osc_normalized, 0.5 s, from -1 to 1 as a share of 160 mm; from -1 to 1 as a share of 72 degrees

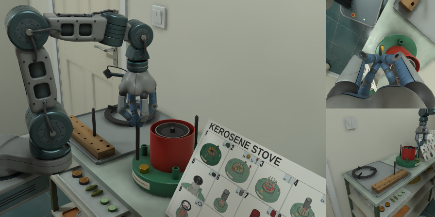R 362 -261 232, 0 1 -100, 91 -41 0, 6, tips 0 -13 156, 12 0 157, 0 12 157, -13 0 157. Camera -439 -1031 752, 70 59 -40, 65 -76 2

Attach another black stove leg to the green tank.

[0.232, -0.594, 0.078, -0.001, -0.001, 0.068, 1.00, 0.000, 0.000, 0.000, 0.000, 0.000, 0.000, 0.000, 0.000, 0.000, 0.000, 0.000, 0.000]
